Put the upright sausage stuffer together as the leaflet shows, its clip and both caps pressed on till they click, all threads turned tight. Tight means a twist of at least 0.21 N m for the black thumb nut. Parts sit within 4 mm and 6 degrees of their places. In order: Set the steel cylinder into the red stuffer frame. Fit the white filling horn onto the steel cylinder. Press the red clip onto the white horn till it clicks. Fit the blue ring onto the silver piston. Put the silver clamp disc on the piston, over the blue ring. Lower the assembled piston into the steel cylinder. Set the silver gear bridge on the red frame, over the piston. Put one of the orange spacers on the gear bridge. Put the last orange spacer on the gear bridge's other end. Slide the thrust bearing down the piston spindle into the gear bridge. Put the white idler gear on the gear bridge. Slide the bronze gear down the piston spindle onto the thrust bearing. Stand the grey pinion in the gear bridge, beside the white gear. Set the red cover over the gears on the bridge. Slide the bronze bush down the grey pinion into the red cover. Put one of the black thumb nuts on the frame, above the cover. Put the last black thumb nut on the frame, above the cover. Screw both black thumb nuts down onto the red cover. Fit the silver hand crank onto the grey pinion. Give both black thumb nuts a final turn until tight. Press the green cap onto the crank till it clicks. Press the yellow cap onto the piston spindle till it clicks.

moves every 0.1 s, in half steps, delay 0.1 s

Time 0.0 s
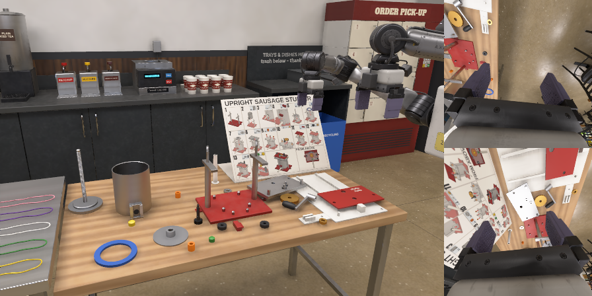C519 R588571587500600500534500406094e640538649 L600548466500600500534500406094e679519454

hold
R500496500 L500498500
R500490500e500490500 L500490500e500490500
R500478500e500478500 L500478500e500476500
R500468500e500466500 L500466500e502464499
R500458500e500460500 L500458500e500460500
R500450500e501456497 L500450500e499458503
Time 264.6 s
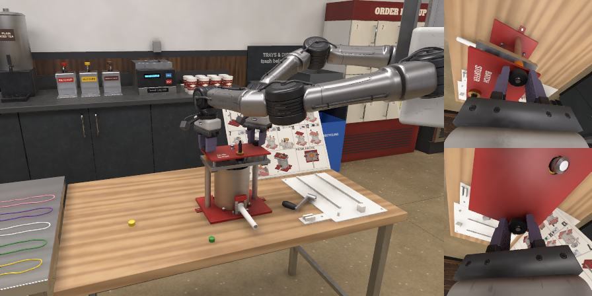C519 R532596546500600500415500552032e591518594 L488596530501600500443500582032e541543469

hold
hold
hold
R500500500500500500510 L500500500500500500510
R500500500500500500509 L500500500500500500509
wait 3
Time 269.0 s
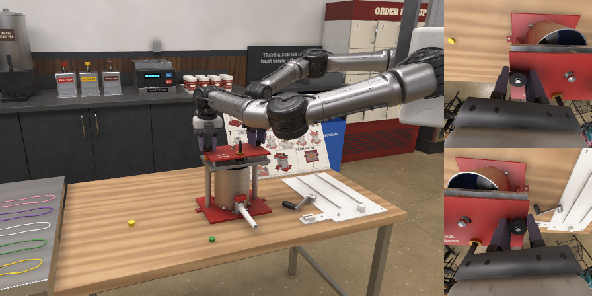C519 R532597547500600501589500545032e591528598 L487596530500600500600500506032e544551471

R499500503501606502500 L498500497500606500500
R498500501501610502500e498494497 L498500497500612500500
R498500501501612502500 L497500499500612500500e497492499
R498500501501612502500 L497500499498612501500
R498500501501610502500 L497500499498612501500
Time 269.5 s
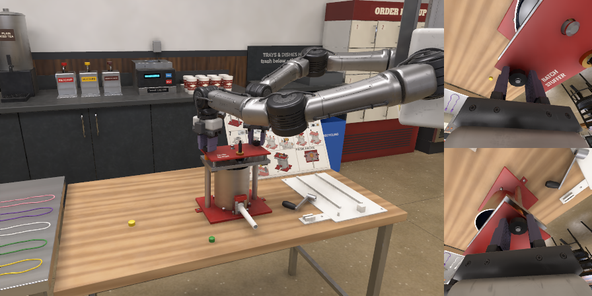C519 R532597547501600501591500460032e591527597 L487596530500600500568500427032e543549470

R497500502501610502500e500492500 L497500499500612500500e496488498
R497500502501610502500 L497500499500610500500
R497500502502610503500 L497500499500610500500
R497500502502610503500e498486497 L497500499498610501500
R495500503502612503500 L497500499498610501500
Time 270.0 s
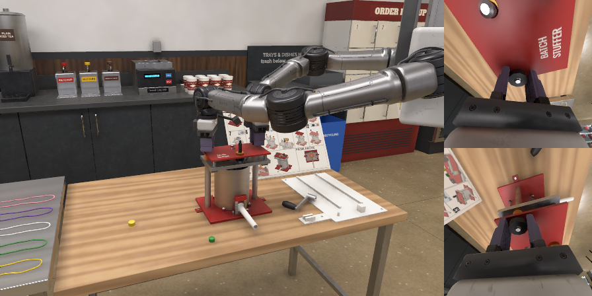C519 R532597546500600500506500400032e591525597 L487597530500600500465500406032e542547469

R496500505501612502500 L497500499498610501500e497488499
R496500505501610502500 L497500499498610501500
R496500505501610502500 L497500499498610501500
R496500505501610502500e499486494 L497500499498610501500
R497500506501610502500 L497500499498610501500
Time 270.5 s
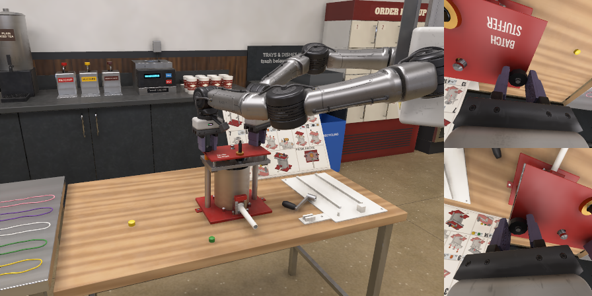C519 R532597546500600500419500441032e591522596 L487597530500600500402500479032e542545469

R497500506501610502500 L497500499498610501500
R497500506503612501500e498490492 L497500499498610501500
R497500506503612501500 L497500499498610501500
R499500505501598502500 L497500499498596501500
R499500505501574502500e499486494 L497500499498574501500
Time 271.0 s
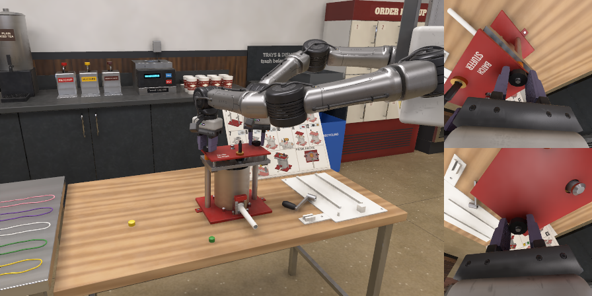C519 R532597546500600500406500533032e591520594 L487597530500600500427500568032e542544469

R500500507503546501500 L497500499500546500500e497494499
R500500507503520501500 L497500499500520500500
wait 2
R499500503500500500500 L499500503500500500500
hold
R500500500 L500500500
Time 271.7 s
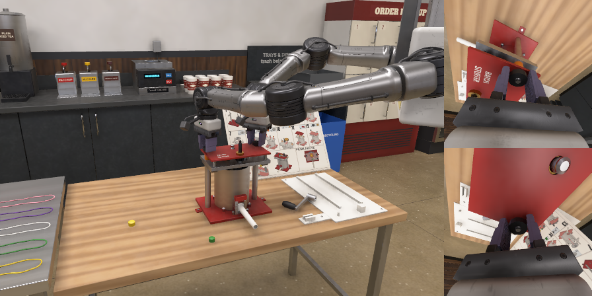C519 R532597546500600500415500552032e590519593 L487597530500600500443500582032e541543469

hold
R500500500500500500510 L500500500500500500510
R500500500500500500509 L500500500500500500509
hold
hold
hold
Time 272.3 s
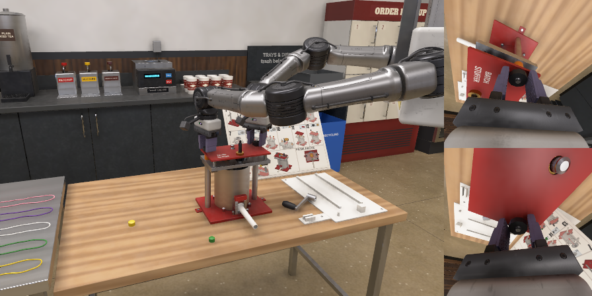C519 R532597546500600500415500552042e590519593 L487597530500600500443500582041e541543469

hold
R500500500500496500500 L500500500500496500500
R500500504503480501500 L500500500498478501500
R500500507503458501500 L497500499498456501500
R501500506500428500500 L498500501500428500500
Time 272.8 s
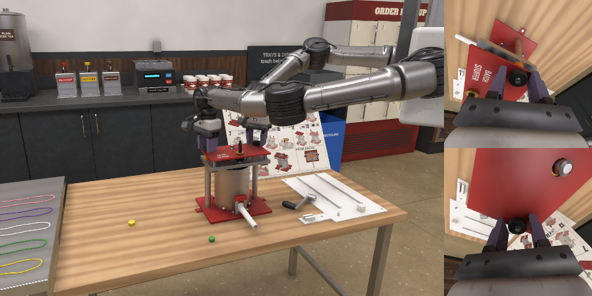C519 R532597547500600501410499544041e591519594 L487597530500600499435500576041e541543469

R501500502499404498500e502506508 L500500500501404502500
R500500500499394498500 L500500500501394502500
R499500498502390499500 L499500498500392500500
R500500500502390499500 L500500500502390499500e500502500
R500500500500390500500 L501500502500390500500
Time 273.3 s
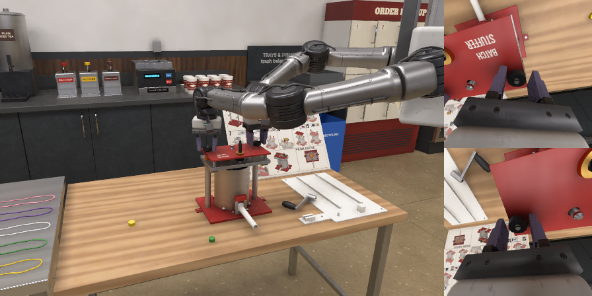C519 R532597547500600501410500457041e591521596 L487597530500600499400500497041e542545469

R500500500499390498500e501508506 L500498500500390500500
R501500502501390497500 L500500500500390500500
R500500500502392499500e501504502 L500500500500390500500
R500502500500390500500 L500502500500390500500
R500500500499390498500 L500500500501390502500
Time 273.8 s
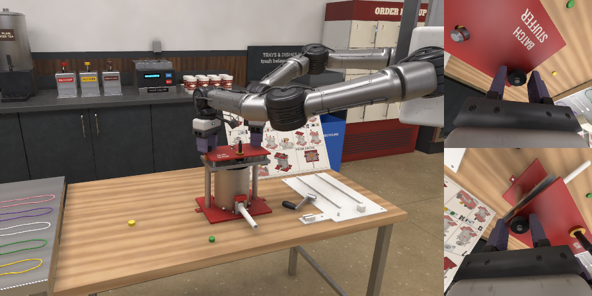C519 R532597547500600501497501400041e591524597 L487597530500600499458499409041e542547470

R498500501499392498500e501506502 L500500500501390502500e501506497
R499500498500390500500 L500500500500390500500
R499500498500390500500 L499500498500390500500
R500500500502390499500e500506500 L500500500500392500500
R501500502502390499500 L502500499500390500500
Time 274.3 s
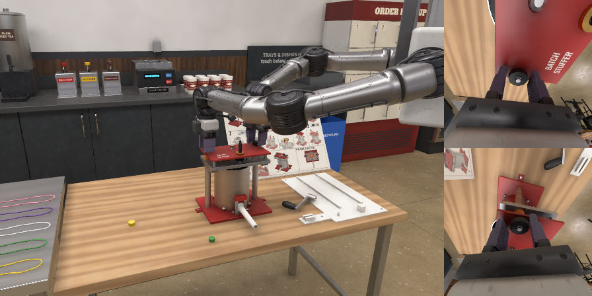C519 R532597547500600500576500435041e591526598 L487597530500600499544500410041e543548470

R500498500500390500500e501502502 L500500500501390502500e502506499
R500500500499390498500 L500502500501390502500
R500500500500390500500 L500500500500390500500
R500500500502392499500e499504498 L500500500500392500500
R500500500502410499500 L501500502500412500500
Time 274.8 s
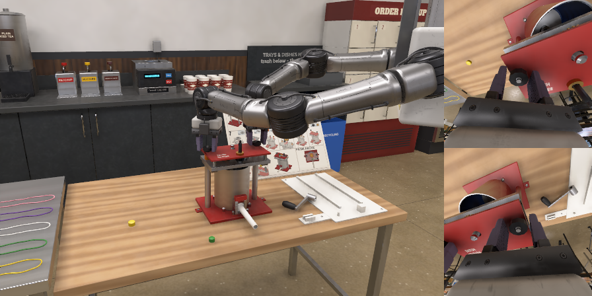C519 R532597547500600501596500529041e592528598 L487597530500600499599500489041e544551471

R500500500500434500460 L500500500500434500460
R500500500500464500500 L500500500500462500500
Le499494498
R500500500500498500500
hold
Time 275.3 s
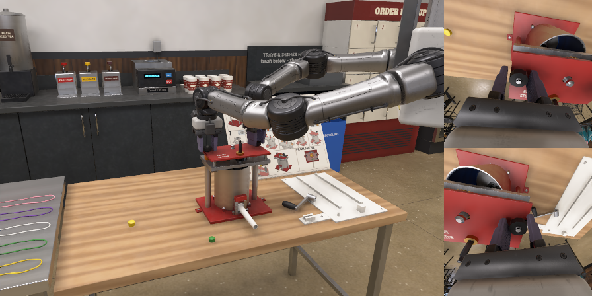C519 R532597547499600501576500565032e591529598 L488597530500600499595500530032e544552471

hold
R503500501499504498500 L497498499501502502500
R503500501499522498500 L497498499501520502500
R503500501500544500500e500492500 L497500499500544500500
R503500501500574500500 L497500499500574500500
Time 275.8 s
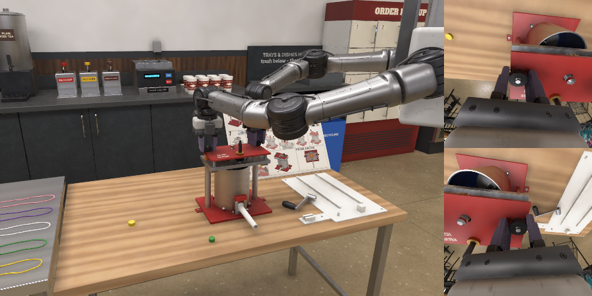C519 R532597547500600501582500557032e591529598 L487597530500600499598500521032e544552471

R503500501500598500500 L497500499500598500500
R501500502498610501500e497494499 L497500499500612500500
R500500500499612503500 L497500499500614500500e495486496
R500500500501612502500 L497500499500614500500
R498500501501612502500 L497500499500612500500
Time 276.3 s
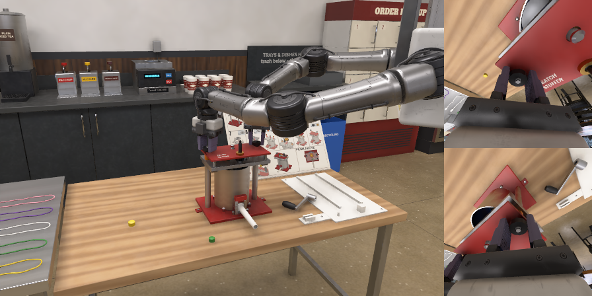C519 R532597547501600501596500472032e591527598 L487597530500600500577500436032e543550470

R498500501501612502500e498494497 L499500498500612500500
R497500502501612502500 L499500498499610498500
R495500503502612503500 L499500498499610498500
R495500503502610503500e497490495 L499500498497610499500
R493500504502610503500 L499500498497612499500e497486499
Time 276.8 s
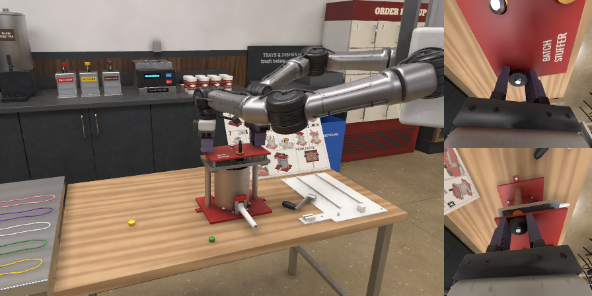C519 R533597546501600500526500404032e591526598 L487597530500600500486500401032e543548470

R494500506504610502500 L499500498497610499500
R494500506504592502500 L499500498498592501500
R493500509504568502500 L499500498498568501500
R493500509504538502500 L499498498498536501500
R493500509503516501500 L499498498498514501500
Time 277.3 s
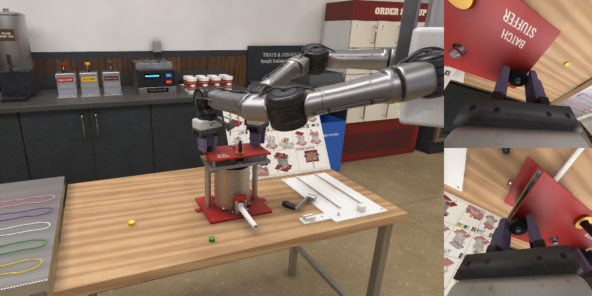C519 R533597546500600499450500413032e591524597 L487597530500600500419500441032e542546469

hold
hold
R493500509503506501500 L498498497498504501500
R493500509504514502500 L499498498498512501500
R493500509504522502500e498494497 L499498498498522501500
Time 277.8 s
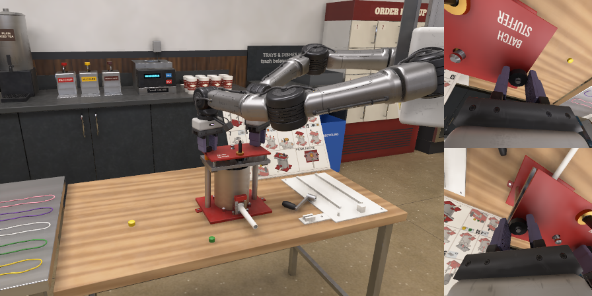C519 R533597546500600499444500417032e591524597 L487597530500600500416500446032e542546469

R493500509503528501500e501492497 L499498498498528501500
R493500509503532501500e500492496 L499498498498530501500
R493500509503532501500 L499498498498532501500
R493500509503532501500 L499498498498532501500
R493500509503532501500 L498498497498532501500
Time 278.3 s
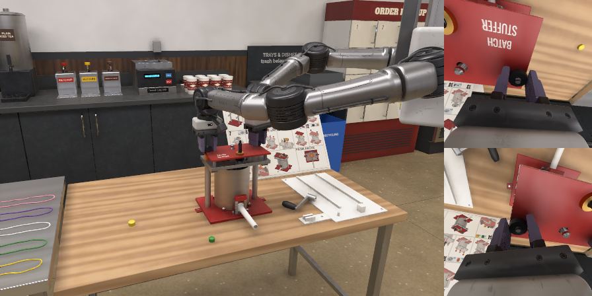C519 R533597546500600499425500434032e591523596 L487597530500600500405500470032e542545469

R493500509503534501500 L498498497498532501500
R493500509503534501500 L499498498498532501500
R493500509503534501500 L499498498498532501500
R493500509503534501500 L499498498498534501500
R493500509503534501500e499492494 L499498498498534501500
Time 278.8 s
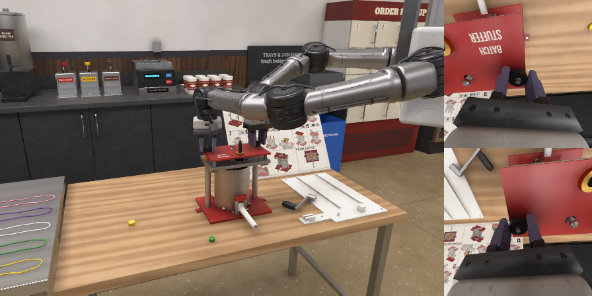C519 R532597546500600499409500458032e591523596 L487597530500600500400500498032e542545470

R493500509503532501500 L498498497498532501500e496492500
R495500508502526503500 L498498497498524501500
R496500505502518503500 L499498498498518501500
R496500505501512502500 L497498499500514500500
R495500503501512502500 L498498501500512500500
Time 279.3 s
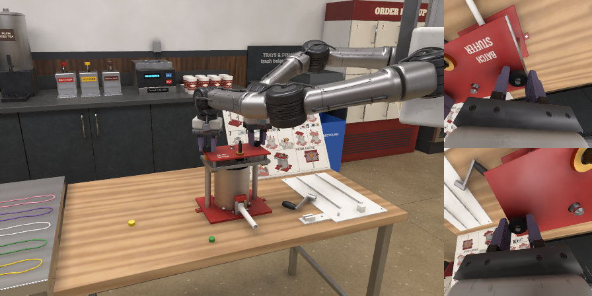C519 R532597546500600500402500479031e591521595 L487597530500600500402500520031e542544469

R500500500500498500500 L500500500500498500500
hold
R499500498
hold
L500500500
R499500498500500500500 L500500500500500500500
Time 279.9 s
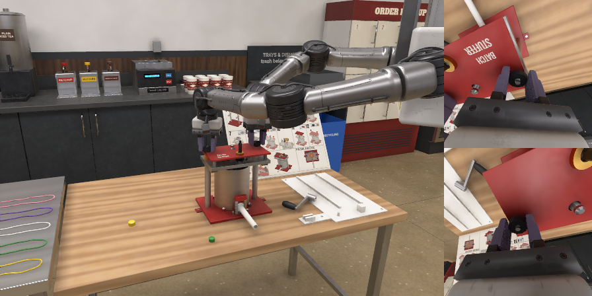C519 R532597546500600500402500480031e591521595 L487597530500600500402500520031e542544469

R499500498500506500500 L500500500500506500500
R499500498500512500500 L500500500500512500500
R499500498500514500500 L500500500500516500500
R499500498500512500500 L500500500500514500500
hold
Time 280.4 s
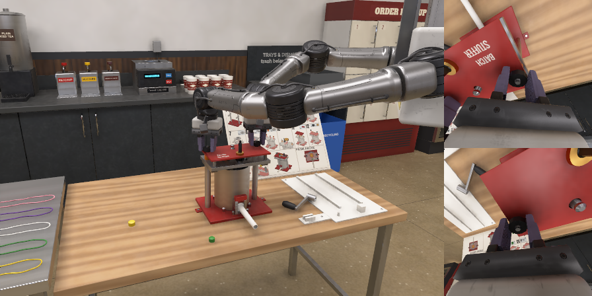C519 R532597546500600501401500486031e591521595 L487597530500600500404500527031e542544469

hold
hold
R499500498498512501500
R500500500498518501500
R500500500500520500500
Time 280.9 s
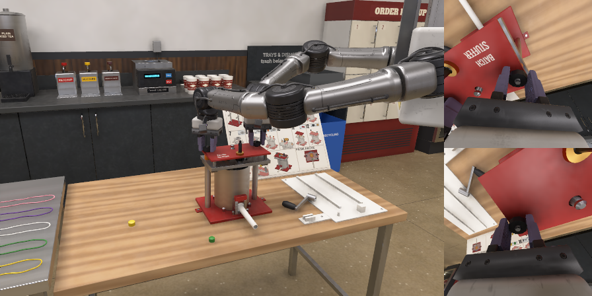C519 R532597546500600500400500492030e591521595 L487597530500600500404500528031e542544469

R500500500501516502500
R500500500501512502500
hold
hold
L500500500500506500500
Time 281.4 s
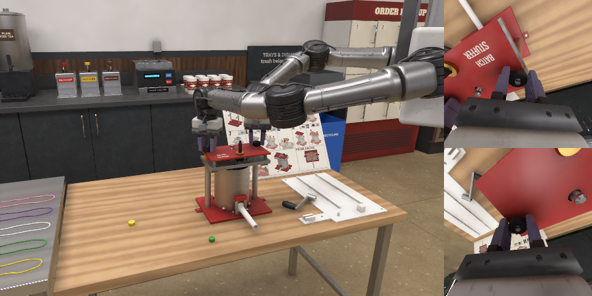C519 R532597546500600500400500500030e591521595 L487597530500600500404500529031e542544469

L500500500500514500500
R500500500500502500500 L500500500500522500500
L500500500500528500500
L500500500500534500500
R500500500500500500500 L500500500500494500500
